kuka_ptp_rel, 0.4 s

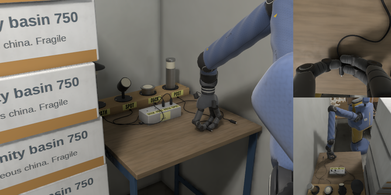R joints -9 130 -45 90 -34 39 -138, 422 -968 5, 0 1 -100, -58 -82 0, 1, tips 0 -14 158, 15 4 159, -15 14 160. Torso joints 501. Base. Camera 160 318 671, 37 -85 -37, -92 -39 -2

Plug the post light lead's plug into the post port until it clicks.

PTP_REL {A1 7.94, A2 3.83, A3 -2.72, A4 6.38, A5 1.40, A6 -8.57, A7 3.96}
GRIP(0.0)
SET_thumb({thumb_x 0.0, thumb_y -5.4, thumb_z 3.3})
SET_index({index_x 0.0, index_y 3.6, index_z 3.2})
SET_middle({middle_x 0.0, middle_y 3.5, middle_z 3.4})
